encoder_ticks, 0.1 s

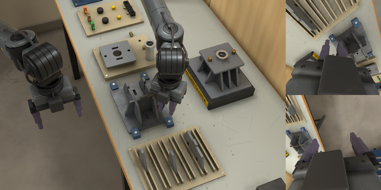R joints -6 4 -25 112 3 -105 23, 355 -103 246, 0 0 -100, 0 -100 0, 94. L joints -11 2 -3 97 -19 -85 -25, 355 213 126, 0 0 -100, -73 -68 0, 24. Torso joints 745. Base. Camera 990 -113 1070, -59 23 -78, 37 93 -1
1979,2090,1759,3322,2077,854,2312,94,1918,2070,2019,3152,1829,1076,1762,24,745,0,0,2048

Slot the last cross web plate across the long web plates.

1979,2089,1759,3321,2077,854,2311,94,2003,2060,2034,3071,1938,1073,1876,24,745,0,0,2048
